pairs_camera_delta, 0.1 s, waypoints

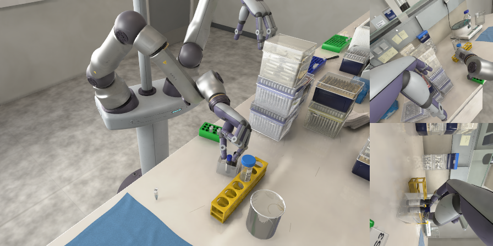R 127 91 752, -28 92 -27, 82 8 -56, 0, tips 16 35 137, 24 64 138, 5 32 79, -11 28 71. L 216 -276 896, -5 86 50, -53 -45 72, 106, tips 17 12 136, 28 -115 137, 5 -116 138, -18 -116 134. Camera 596, 1 -79 -61

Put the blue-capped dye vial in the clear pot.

R: position x=+0 y=+1 z=+1 rotation rx=+0.1 ry=-0.1 rz=+0.1 grip=+5 thumb thumb_x=+0 thumb_y=-7 thumb_z=+0 index index_x=+1 index_y=+10 index_z=+0 middle middle_x=+0 middle_y=+0 middle_z=+6 ring ring_x=+0 ring_y=+1 ring_z=+7 | L: position x=+0 y=+0 z=+0 rotation rx=+0.3 ry=+0.1 rz=+0.0
